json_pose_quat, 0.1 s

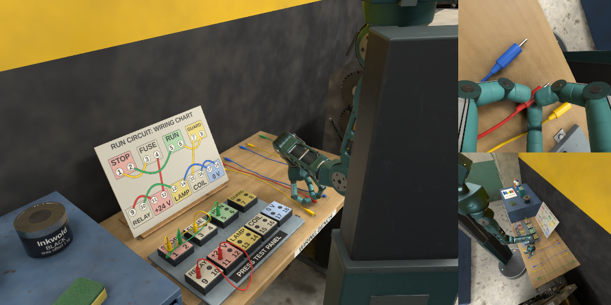R 329 62 12, -33 -38 -87, -94 24 25, 8, tips 0 -14 136, 8 4 133, -13 7 136. Base. Camera -655 310 757, 87 3 -48, 1 -100 -4
{"arm": {"position": [0.329, 0.062, 0.012], "rotation": [0.254, 0.616, -0.744, 0.042], "gripper": 0.008, "thumb": [0.000, -0.014, 0.136], "index": [0.008, 0.004, 0.133], "middle": [-0.013, 0.007, 0.136]}, "base": [0.000, 0.000, 0.000]}

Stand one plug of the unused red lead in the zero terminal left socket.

{"arm": {"position": [0.329, 0.062, 0.028], "gripper": 0.000, "thumb": [0.000, -0.011, 0.134], "index": [0.010, 0.006, 0.136], "middle": [-0.007, 0.004, 0.132]}}
